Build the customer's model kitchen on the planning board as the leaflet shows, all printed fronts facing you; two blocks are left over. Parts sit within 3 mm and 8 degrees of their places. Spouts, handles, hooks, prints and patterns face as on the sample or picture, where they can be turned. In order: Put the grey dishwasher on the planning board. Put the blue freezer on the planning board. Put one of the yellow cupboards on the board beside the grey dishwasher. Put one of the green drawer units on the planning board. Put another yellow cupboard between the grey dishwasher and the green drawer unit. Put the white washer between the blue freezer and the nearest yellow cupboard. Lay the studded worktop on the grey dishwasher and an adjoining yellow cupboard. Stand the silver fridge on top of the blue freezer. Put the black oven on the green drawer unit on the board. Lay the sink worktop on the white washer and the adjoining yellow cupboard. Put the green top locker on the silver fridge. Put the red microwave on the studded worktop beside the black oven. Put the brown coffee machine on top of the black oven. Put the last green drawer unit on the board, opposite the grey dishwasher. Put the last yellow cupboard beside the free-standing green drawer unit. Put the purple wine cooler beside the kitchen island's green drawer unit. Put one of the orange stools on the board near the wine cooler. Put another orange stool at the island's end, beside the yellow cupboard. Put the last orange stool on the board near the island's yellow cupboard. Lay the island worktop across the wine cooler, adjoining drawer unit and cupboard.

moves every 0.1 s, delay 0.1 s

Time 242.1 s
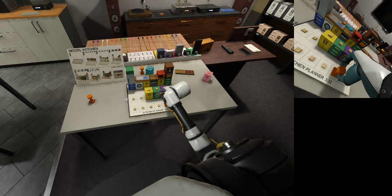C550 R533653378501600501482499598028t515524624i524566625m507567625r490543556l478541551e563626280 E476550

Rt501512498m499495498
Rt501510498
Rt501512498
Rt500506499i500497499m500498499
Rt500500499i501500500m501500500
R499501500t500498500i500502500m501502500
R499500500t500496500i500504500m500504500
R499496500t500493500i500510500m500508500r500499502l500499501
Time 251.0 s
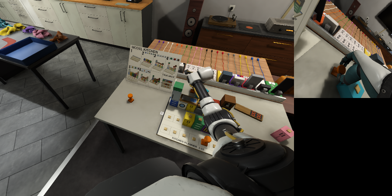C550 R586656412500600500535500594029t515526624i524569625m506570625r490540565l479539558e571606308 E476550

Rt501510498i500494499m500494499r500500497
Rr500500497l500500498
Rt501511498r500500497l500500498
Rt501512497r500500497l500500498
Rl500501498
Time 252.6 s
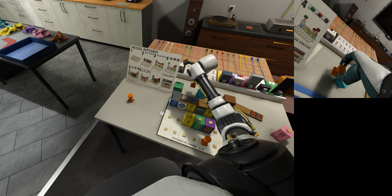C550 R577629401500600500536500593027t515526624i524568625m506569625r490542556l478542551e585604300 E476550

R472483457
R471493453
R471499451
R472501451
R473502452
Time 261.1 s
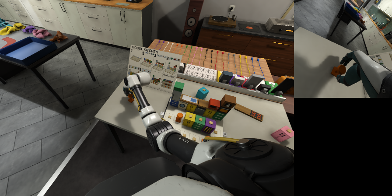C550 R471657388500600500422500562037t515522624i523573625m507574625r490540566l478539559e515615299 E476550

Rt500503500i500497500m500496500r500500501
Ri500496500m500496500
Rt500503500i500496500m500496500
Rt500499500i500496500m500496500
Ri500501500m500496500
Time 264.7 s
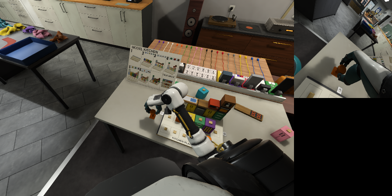C550 R509646348500600500405500532028t515526624i523568625m506569625r490543556l478542551e565626277 E476550

B486491499
B479486498
B473481498
B468478497
R500501499 B464476497
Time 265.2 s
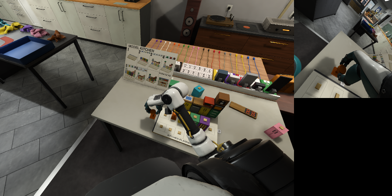C550 R509646348500600499405500532028t515526624i523568625m506569625r490543556l478542551e566626276 E476550

B462475497
B461474497
B463475497
B465477497
B469479497
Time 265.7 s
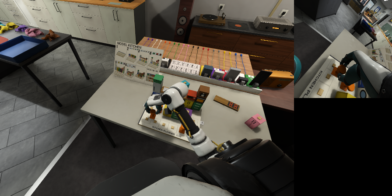C550 R509646349500600500405500532028t515526624i523568625m506569625r490543556l478542551e565626277 E476550

B474482498
B481487499
B487491499
B494496499
hold
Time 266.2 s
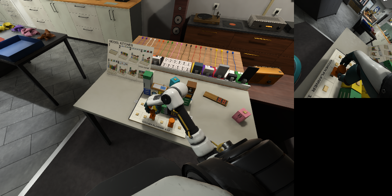C550 R508646349500600500405500532028t515526624i523568625m506569625r490543556l478542551e563627277 E476550

hold
hold
hold
hold
R502502499500500501500
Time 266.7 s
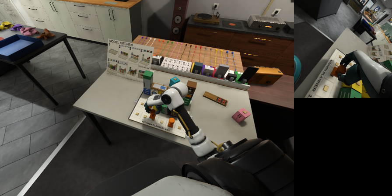C550 R509646348500600500405500532028t515526624i523568625m506569625r490543556l478542551e565626277 E476550

R503503498
R503504498499501501500
R501505499
R500510500
R499515500
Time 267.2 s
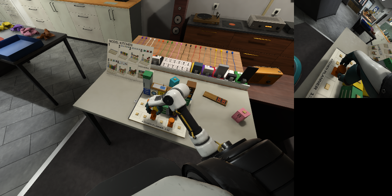C550 R510647348498600499406499533028t515526624i523568625m506569625r490543556l478542551e568625276 E476550

R499514499
R499510500
R499508500
R499508500
hold
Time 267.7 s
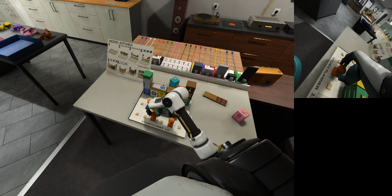C550 R510653348498600499406499533028t515526624i523568625m506569625r490543556l478542551e567626274 E476550

hold
R500502500500500500500
hold
hold
Rt500506499i500496499m500497499
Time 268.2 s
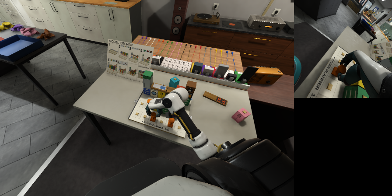C550 R510654348498600499406498533027t515526624i523569625m505569625r490543556l478542551e567626274 E476550

R501502500t500499500i500499500m500499500
R501501500t500498500i500502500m500502500
R500499500t500496500i500504500m500504500
R500494500t500494500i500506500m500507500r500499502l500499501
R502486503500501500500t500494500i500506500r500497503l501497503
R509474512500504500500i500503500m501503500r500498506l501498505
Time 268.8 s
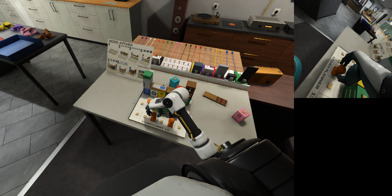C550 R511653348498600499406499533036t514522624i524573625m506573625r490542556l478541551e568626274 E476550

R517465522500507500500t500494500i500505500m501504500r500499504l500499503
R524462530500509500500t500488500i500511500m500510500r500500503l500500502
R529463535500511500500i500510500r500500502l500500502
R532467537500512499500r500500502
R533469537500513499500m500502500r500500502
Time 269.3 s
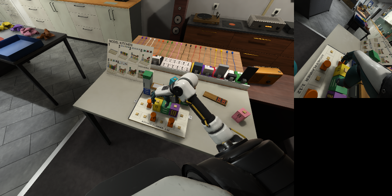C550 R520636360498600499410499544060t514509624i524585625m506585625r490540562l478539556e584613287 E476550

R533470536500513500500r500500502l501500502
R535469537500514500500r500500502
R537472536500515500500r500500502
R539475537500516499500l500500501
R540483536500517499500
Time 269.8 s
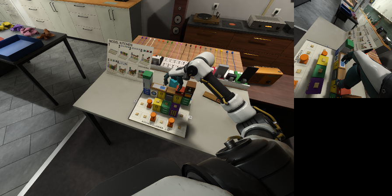C550 R538620379498600499424499564065t514507624i524587625m506586625r490540565l479539559e596595298 E476550

R543490536501518499500
R545498535501519499500
R547503533500520499500
R548512530500522499500
R548520526500522499500
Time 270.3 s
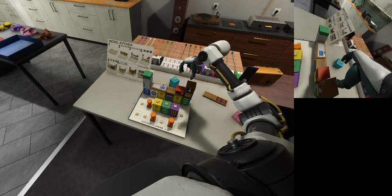C550 R560615397498600499448500585065t514507624i524587625m506586625r490540566l479539559e595589303 E476550

R547527521500523499500
R546530516500523499500
R546532512501523499500
R544532507501522499500
R542532501500522499500
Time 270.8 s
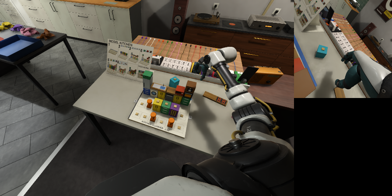C550 R585627408498600499485500599065t514507624i524587625m506586625r490540566l479539559e592592305 E476550

R542533496500523499500
R540533492500523499500
R539533487500523499500
R538532482500523499500
R536530478500522498500
